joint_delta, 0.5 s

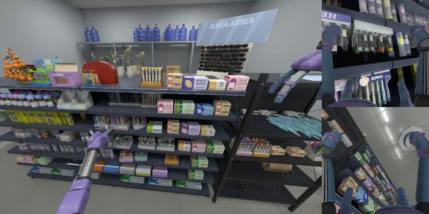R joints 1 131 71 -98 130 29, 432 -662 1404, 0 0 -100, 0 100 0, 195, tips 0 -110 179, 109 0 179, 0 109 179, -109 0 179. L joints 37 4 62 -1 -55 -17, 897 367 920, 78 26 -57, -58 66 -48, 195, tips 0 110 179, 110 0 179, 0 -109 179, -110 0 179. Camera 111 -15 1562, 89 -15 -43, -16 -99 0

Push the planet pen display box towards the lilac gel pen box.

L560494396472554494499t500500500i500500500m499498499r500500500
